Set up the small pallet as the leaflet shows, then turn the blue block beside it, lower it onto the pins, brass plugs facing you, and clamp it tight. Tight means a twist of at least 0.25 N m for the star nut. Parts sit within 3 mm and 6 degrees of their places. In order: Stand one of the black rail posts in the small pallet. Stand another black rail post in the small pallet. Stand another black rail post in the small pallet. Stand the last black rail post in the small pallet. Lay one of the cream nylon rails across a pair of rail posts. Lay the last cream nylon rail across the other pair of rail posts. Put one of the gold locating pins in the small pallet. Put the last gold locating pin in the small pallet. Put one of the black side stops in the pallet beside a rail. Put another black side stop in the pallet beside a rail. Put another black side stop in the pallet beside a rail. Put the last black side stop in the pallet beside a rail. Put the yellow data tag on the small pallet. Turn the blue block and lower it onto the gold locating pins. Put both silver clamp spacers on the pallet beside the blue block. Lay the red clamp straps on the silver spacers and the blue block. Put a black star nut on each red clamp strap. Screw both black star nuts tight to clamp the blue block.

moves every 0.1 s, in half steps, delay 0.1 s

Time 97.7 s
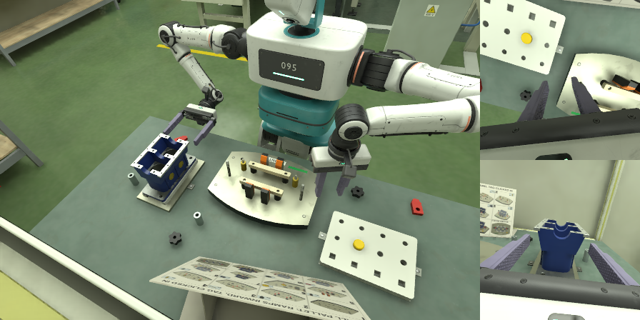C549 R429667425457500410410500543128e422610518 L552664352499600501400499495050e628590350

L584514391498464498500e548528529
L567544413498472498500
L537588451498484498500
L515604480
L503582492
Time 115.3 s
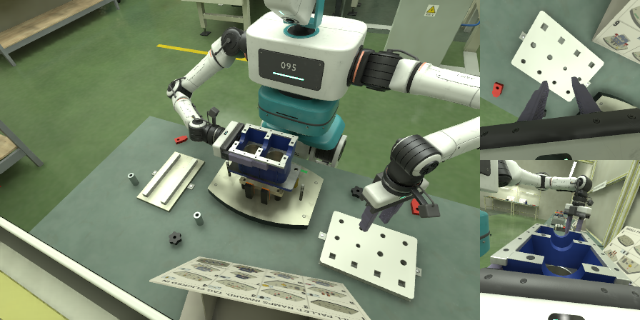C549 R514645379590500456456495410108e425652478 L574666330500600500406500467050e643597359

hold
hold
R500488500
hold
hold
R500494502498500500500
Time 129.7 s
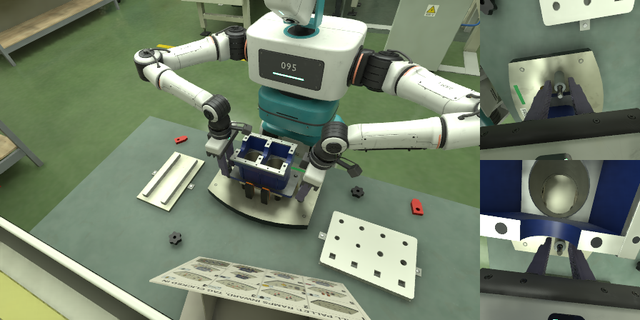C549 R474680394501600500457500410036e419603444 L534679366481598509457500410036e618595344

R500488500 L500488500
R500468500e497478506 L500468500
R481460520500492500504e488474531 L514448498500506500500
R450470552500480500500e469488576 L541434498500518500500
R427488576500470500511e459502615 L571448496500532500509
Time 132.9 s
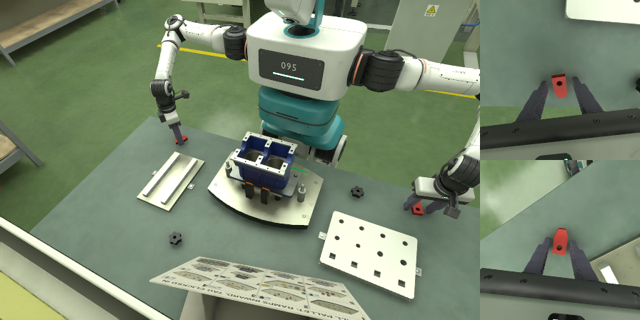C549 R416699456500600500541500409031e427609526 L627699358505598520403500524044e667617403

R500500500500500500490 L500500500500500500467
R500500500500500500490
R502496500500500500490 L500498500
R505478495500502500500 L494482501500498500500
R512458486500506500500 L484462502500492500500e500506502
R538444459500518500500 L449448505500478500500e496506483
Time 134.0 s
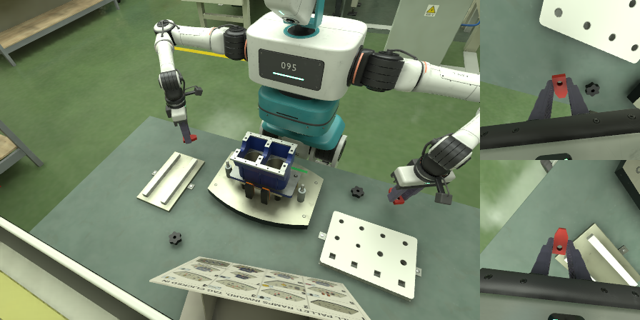C549 R434681437499600500516500401028e417607510 L603682360498598520401500490028e665616391

R588452409500538498500 L377458511500450502500
R588452409498538498500e490464359 L376458509500450502500
R588452409498538498500e506460359 L375458511501450504500
R588454407498536500500e520462361 L378458509501450504500
R588462407498536500500e535466366 L378458509499448504500
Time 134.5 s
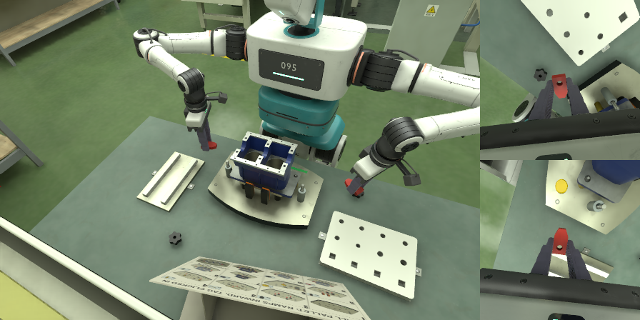C549 R458668413500600501481501402028e412598470 L570671363490598517416501446028e650603366

R583472413496536497500e543474385 L376460509500448502500
R557498439496526497500e533490426 L376466509502450502500
R527520469498512498500 L384476508499452504500e395444457
R506520489498504498500 L421500505499468504500
R501508496 L462522501499486504500
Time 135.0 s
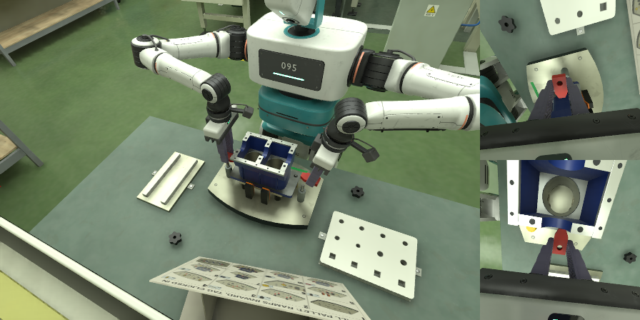C549 R476665394500600501457501410028e420593444 L537662366484598510450501413028e622587348

L488522500
hold
hold
hold
hold
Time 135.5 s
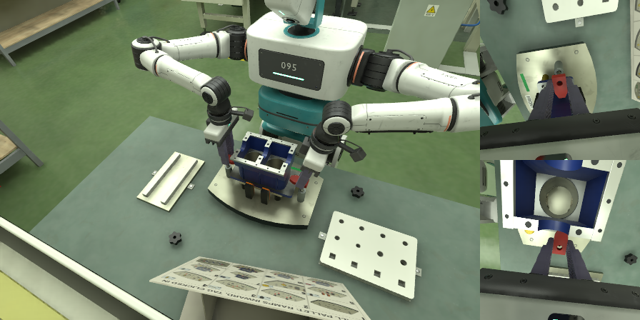C549 R476666394500600500457500410028e420594444 L532665366481598509456500410028e618587346

hold
R500506500 L500506498500498500500
R500512500 L500512500
R500520502 L502520500
R500524502 L502524500
R500526500 L500524500
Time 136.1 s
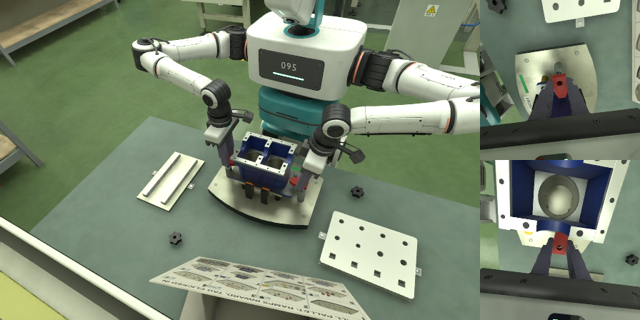C549 R476668394500600500457500410028e420595444 L533668366481598509457500410028e618588346

R500524500 L500524500
R500520500 L500520500
R500514500 L500516500
R500508500 L500508500
R500502500500502500500
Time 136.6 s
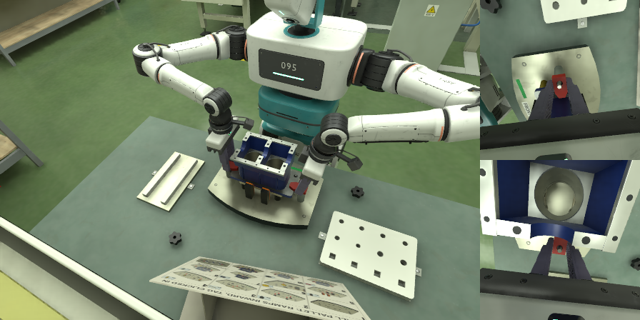C549 R476674394500600500457500410028e420598443 L533674366481598509457500410028e617591345

hold
hold
R500500500500500500513 L500500500500500500513
hold
hold
hold
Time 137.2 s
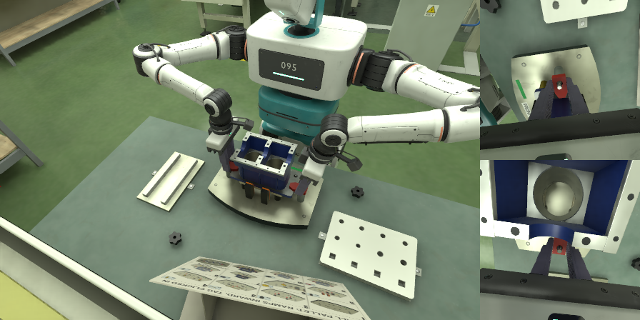C549 R476675394500600500456500410036e420598443 L533674366481598509457500410028e617591345

hold
hold
R500488500 L502490500500498500500
R500466500 L504470501498496498500
R486450484500490502503 L532468503495482489507
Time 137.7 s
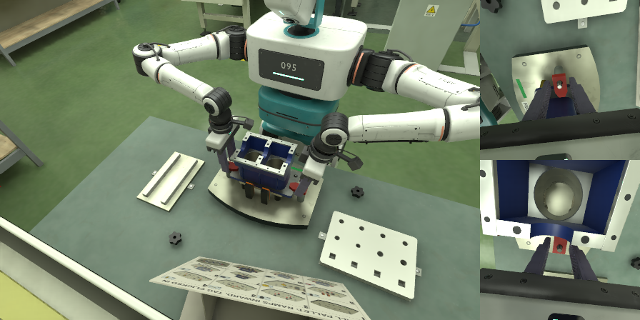C549 R476674394500600500456500410041e420598443 L533673366481598509457500410041e617591345

R462452456501470504500 L576486509491460475500e514472512
R440474427503452508511 L607508513493444465515e512472514
R424510408503442510500 L617522515496438459500e509488507
R415536401500436512504 L621532517500438458509e510504503
R414544397498434512500 L620536521504438456500
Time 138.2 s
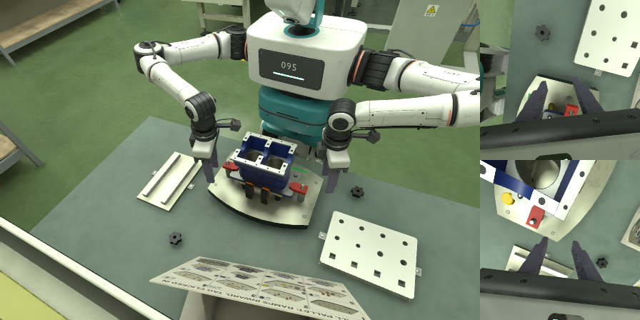C549 R461667377494600501493500400056e422595439 L557672369508600500501500400060e621585348

R416546397496434512504 L616542523508438459500e530542502
R416548395496434514500 L611550526512440461500e543566508
R418552395494436513500 L586554520512454469500e537566509
R421556400492438511500 L541552510506478485500e516544500
R435554418491450509500 L510538503e497528495
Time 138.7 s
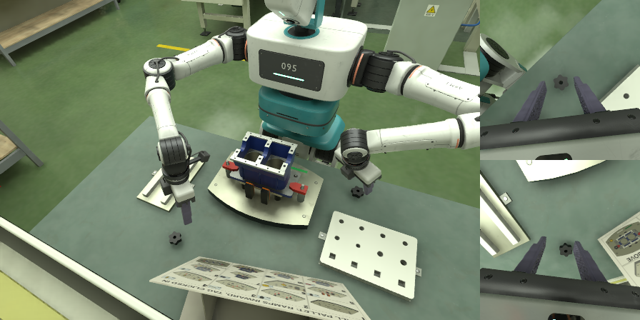C549 R441679351487599494547501412060e430603428 L583684375534592519548500412060e630598350

R459550450493468507500 Le495508495
R481536475495484505500
R493516489
L500502500
hold
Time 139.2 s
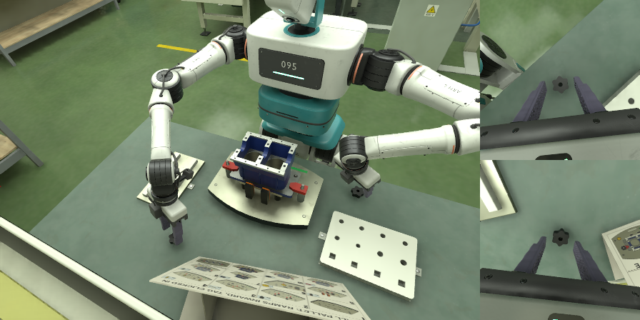C549 R431689339485598486569500428060e435610422 L584689375535591520550500413060e630601349

hold
R502514500 L500514500
R502530500 L500530500
R500536500500498500500 L500536500
R500532500500498500460 L500532500500500500460e497518495
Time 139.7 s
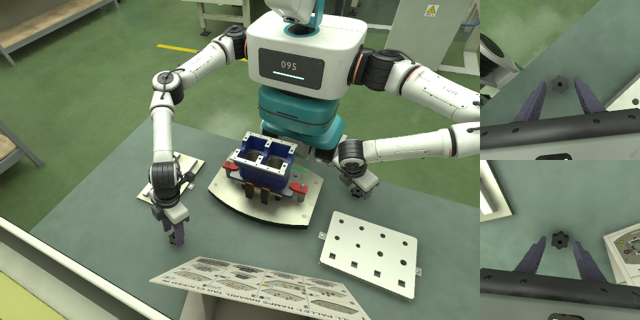C549 R431692339485598486569500427060e435612422 L584692375536591520549500413060e629602348

R500520500500500500460 L500518500500498500460e500518500
R500506500500500500460 L500506500500500502460
L500500500500500502500
R500498500498500500460
R500500500500500500466 L500500500500500500461
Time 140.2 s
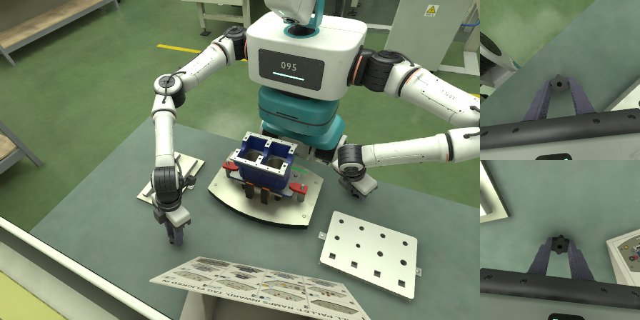C549 R431697339485598486569500428033e436614422 L584696375535592520550500413034e629605348

hold
hold
R500496500 L500496500
R503480505500498500500 L500478500
R510460514498494500500 L494456499500496500500
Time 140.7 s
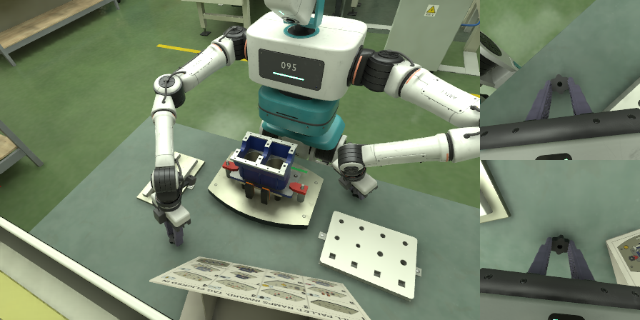C549 R431697339485598486569500428033e436614422 L584696375535592520550500413033e629605348

R531442541498482500500 L470434496500480498500
R553436568502470498500 L441418492500462498500
R565436584502462498500 L413418486500444498500e462464484
R572440591502458498500e456458565 L395428483502432500500e454462483
R573444595502458498500e465460562 L383434481502426500500
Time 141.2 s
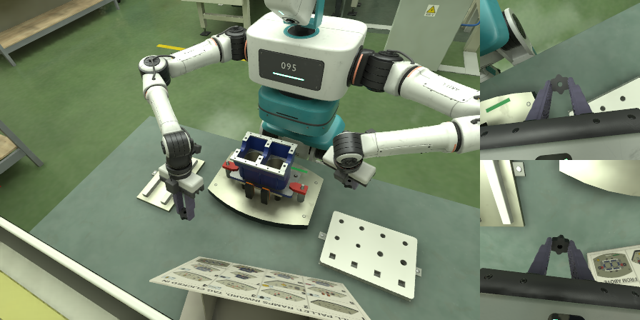C549 R441682352488598482583500444033e424605435 L573678373529591528571499430033e626598347

R575446596504456499500 L382438479500426500500
R577448596504456499500 L382444477500426502500
R577450596502456498500 L386454478500428502500
R577454598502456500500 L416478482500446502500
R573460595502458500500 L451504489500468500500
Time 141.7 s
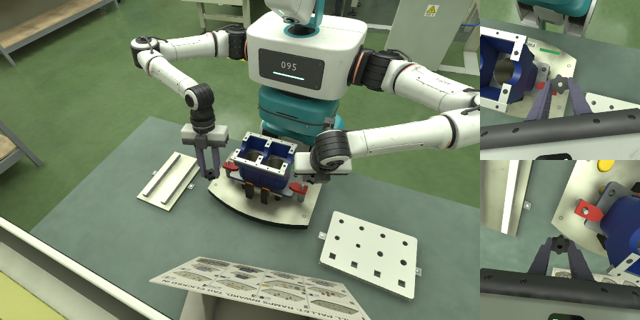C549 R464665381497598478599500486033e417596451 L538661367502591541600500497033e612590343

R555484570502468498500e497486522 L479512495500486500500
R533508541504480499500
R516512518 L500502498498500502500
hold
hold
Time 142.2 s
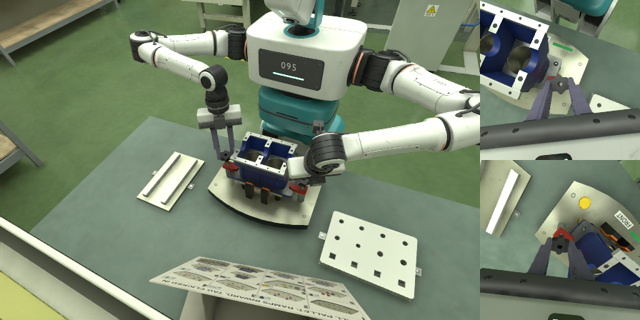C549 R474663394501598479600500507033e415593456 L534663366497591541600500507033e610590343

hold
R500504500500498500500 L502504500
R502510500 L502510502
R502516500 L502516502
R502518500 L502520500
R500516500 L500518500
